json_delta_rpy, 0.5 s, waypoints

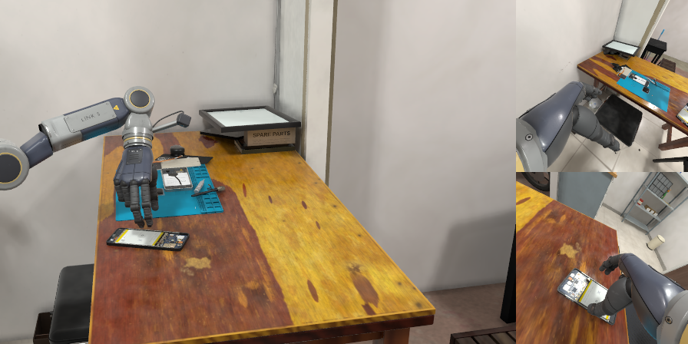R 462 -551 67, 4 -14 -99, -87 -48 4, 73, tips 15 3 125, 24 90 126, 6 90 125, -10 40 66, -21 39 59. L 420 29 247, 5 -69 -72, -99 -12 5, 96, tips 15 12 123, 21 -106 124, 4 -106 125, -13 -107 122, -28 -104 102. Camera -388 -1362 583, 79 51 -35, 54 -84 1

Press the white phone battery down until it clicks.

{"right": {"position": {"x": -4.9, "y": 8.2, "z": 7.0}, "rotation": {"roll": -5.4, "pitch": 5.3, "yaw": 18.8}, "thumb": {"thumb_x": -0.2, "thumb_y": 0.1, "thumb_z": 0.0}, "index": {"index_x": 0.0, "index_y": 0.2, "index_z": 0.0}, "middle": {"middle_x": -0.1, "middle_y": -0.2, "middle_z": 0.0}, "ring": {"ring_x": 0.0, "ring_y": 0.1, "ring_z": -0.6}, "little": {"little_x": 0.2, "little_y": 0.2, "little_z": -0.8}}, "left": {"position": {"x": -0.1, "y": 0.3, "z": 0.0}, "rotation": {"roll": -0.1, "pitch": -0.1, "yaw": 0.0}}}
